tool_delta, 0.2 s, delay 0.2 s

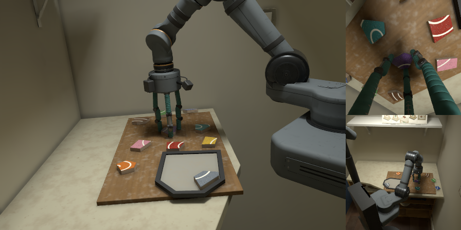R -40 363 913, 1 100 1, 8 1 -100, 58. Base. Camera 1243, -3 33 95, 100 8 0

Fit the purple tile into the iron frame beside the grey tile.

R500500499500500500494 B500500500
